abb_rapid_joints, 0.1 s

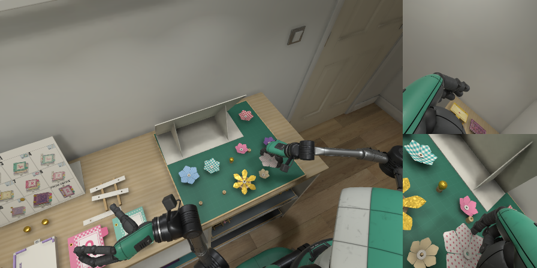R joints 74 57 -72 123 -131 70 -133, 495 -127 914, 3 -3 -100, 94 33 2, 46, tips 15 5 124, 15 88 126, 6 43 71, -10 40 62, -22 40 57. L joints 40 13 17 136 122 87 -93, 383 527 1248, 73 67 -14, 65 -74 -16, 96, tips 15 12 123, 21 -106 124, 4 -106 125, -13 -107 122, -28 -104 102. Torso joints 232. Base. Camera 141 351 1829, 54 -23 -81, -42 -91 -2
T_ROB_R: MoveAbsJ [74.4,56.6,-72.0,122.5,-130.7,69.6,-132.8], vmax, fine, tool0;
T_ROB_R: g_MoveTo 45.8;
T_ROB_R: Set_thumb [14.8,5.1,124.3];
T_ROB_R: Set_index [14.8,88.3,126.0];
T_ROB_R: Set_middle [5.9,43.4,70.6];
T_ROB_R: Set_ring [-9.6,40.4,62.5];
T_ROB_R: Set_little [-21.6,40.0,56.5];
T_ROB_L: MoveAbsJ [40.2,13.2,17.3,135.9,122.5,86.9,-93.3], vmax, fine, tool0;
T_ROB_L: g_MoveTo 96.0;
T_ROB_L: Set_thumb [15.0,12.0,123.1];
T_ROB_L: Set_index [21.1,-105.6,124.2];
T_ROB_L: Set_middle [3.9,-106.2,125.3];
T_ROB_L: Set_ring [-12.6,-106.9,121.5];
T_ROB_L: Set_little [-28.1,-104.4,102.2];
Set_torso [231.9];
Set_base [0.0,0.0,0.0];

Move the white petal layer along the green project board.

T_ROB_R: MoveAbsJ [71.6,65.0,-71.7,126.9,-134.8,69.3,-127.2], vmax, fine, tool0;
T_ROB_R: g_MoveTo 43.7;
T_ROB_R: Set_thumb [15.4,6.7,125.0];
T_ROB_R: Set_index [14.9,86.3,126.1];
T_ROB_R: Set_middle [5.9,43.3,71.2];
T_ROB_R: Set_ring [-9.6,40.5,63.1];
T_ROB_R: Set_little [-21.4,40.1,56.6];
T_ROB_L: MoveAbsJ [40.2,13.2,17.3,135.8,122.5,86.9,-93.3], vmax, fine, tool0;
Set_base [0.0,0.2,0.0];
